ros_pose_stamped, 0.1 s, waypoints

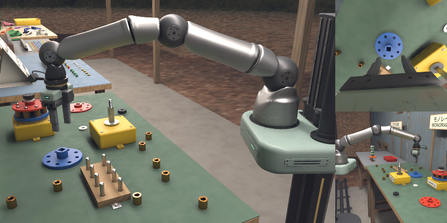R 749 55 130, 0 0 -100, -27 -96 0, 58. Base. Camera 434 1013 527, -3 -94 -35, -100 3 0
pose: {position: {x: 0.7487, y: 0.0552, z: 0.1297}, orientation: {x: 0.991, y: -0.137, z: -0.001, w: 0.001}}
gripper: {position: 0.0576}
base: {forward: 0.0000, left: 0.0000, turn_left: 0.000}

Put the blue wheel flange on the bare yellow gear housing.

pose: {position: {x: 0.7546, y: 0.0582, z: 0.1014}, orientation: {x: 0.994, y: -0.105, z: 0.001, w: 0.000}}
base: {forward: -0.0001, left: 0.0003, turn_left: 0.000}
